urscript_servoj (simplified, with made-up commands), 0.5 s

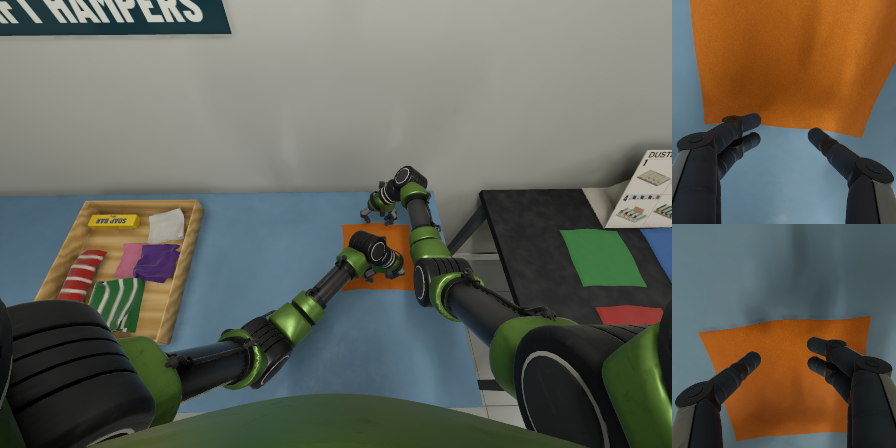R joints 0 26 55 40 -83 85, 616 -152 69, 0 -1 -100, 0 -100 1, 49, tips 0 -34 145, 12 33 146, -12 33 146. L joints -43 10 79 31 -63 125, 405 -148 69, 0 2 -100, 0 -100 -2, 50, tips 0 35 145, 12 -32 147, -12 -32 147. Torso joints 761. Base. Head 0 60. Camera 100 0 950, 49 0 -87, 0 -100 0
right: servoj([-0.0035, 0.4605, 0.9577, 0.6901, -1.4445, 1.4753])
right: rq_move(155)
right: set_thumb([0.000, -0.034, 0.145])
right: set_index([0.012, 0.033, 0.146])
right: set_middle([-0.012, 0.033, 0.146])
left: servoj([-0.7519, 0.1713, 1.3746, 0.5414, -1.1057, 2.1802])
left: rq_move(154)
left: set_thumb([0.000, 0.035, 0.145])
left: set_index([0.012, -0.032, 0.147])
left: set_middle([-0.012, -0.032, 0.147])
set_torso([0.761])
set_base([0.000, 0.000, 0.0000])
set_head([-0.0007, 1.0516])

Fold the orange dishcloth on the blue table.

right: servoj([-0.0039, 0.5059, 0.7867, 0.7044, -1.3480, 1.3938])
right: set_thumb([0.000, -0.034, 0.146])
right: set_middle([-0.012, 0.032, 0.146])
left: servoj([-0.7529, 0.1898, 1.2567, 0.5712, -1.0201, 2.1206])
left: rq_move(153)
left: set_thumb([0.000, 0.034, 0.145])
set_base([0.000, 0.000, -0.0001])
set_head([-0.0020, 1.0513])
